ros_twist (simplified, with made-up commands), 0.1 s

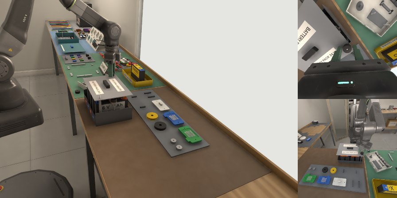R 541 -109 1001, 0 0 -100, 74 67 0, 37. Base. Camera -27 -1010 1433, 60 64 -48, 75 -66 8

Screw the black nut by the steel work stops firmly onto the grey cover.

twist: {linear: {x: -0.001, y: 0.000, z: 0.004}, angular: {x: 0.00, y: 0.00, z: 2.21}}
gripper: {position: 0.037}
cmd_vel: {linear: {x: 0.000, y: 0.000}, angular: {z: 0.00}}
